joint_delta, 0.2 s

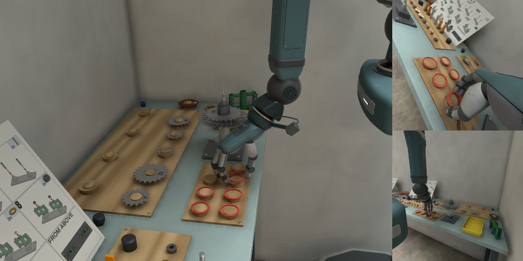R joints -22 40 138 -36 0, 436 170 25, 1 1 -100, 93 38 2, 37, tips 15 20 124, 24 72 125, 7 72 125. Torso joints 630. Base. Camera 329 951 533, 22 -87 -44, -97 -22 -5

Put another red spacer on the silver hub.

R503431520549499485t501509498i500495499m500496499 B500500500
